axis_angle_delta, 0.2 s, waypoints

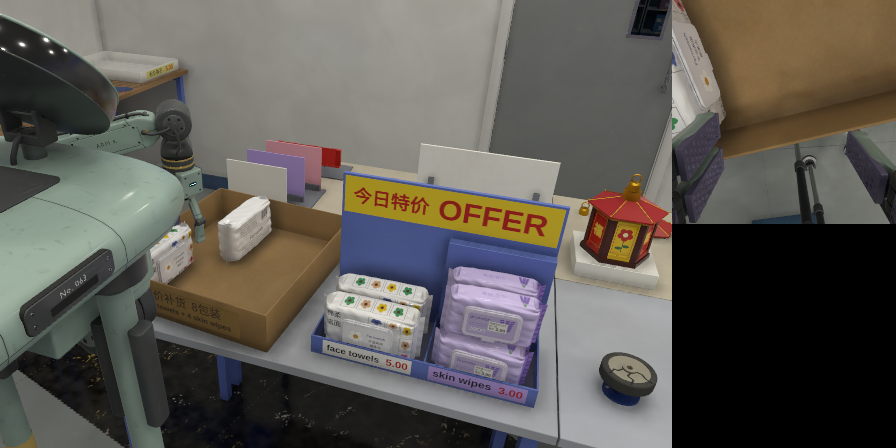R 539 56 975, -1 1 -100, -34 -94 -1, 87. Base. Camera -355 -568 1570, 84 26 -48, 31 -95 3

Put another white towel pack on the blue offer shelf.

position: 0.3 13.2 -1.0; rotation: 0.01 0.15 0.99 14.7
base: 0.0 0.0 0.0
